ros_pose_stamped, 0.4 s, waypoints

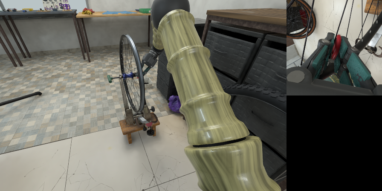R 814 -466 623, -7 71 -70, -44 -65 -62, 12. Base. Head -33 36. Camera 124 -49 1040, 68 -44 -59, -54 -84 0
pose: {position: {x: 0.8144, y: -0.4664, z: 0.6227}, orientation: {x: -0.901, y: 0.196, z: 0.117, w: 0.369}}
gripper: {position: 0.0122}
base: {forward: 0.0000, left: 0.0000, turn_left: 0.000}
head: {pan: -0.574, tilt: 0.626}

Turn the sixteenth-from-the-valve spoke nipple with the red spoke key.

pose: {position: {x: 0.8169, y: -0.4649, z: 0.6207}, orientation: {x: -0.856, y: 0.207, z: 0.096, w: 0.464}}
gripper: {position: 0.0064}
head: {pan: -0.572, tilt: 0.627}
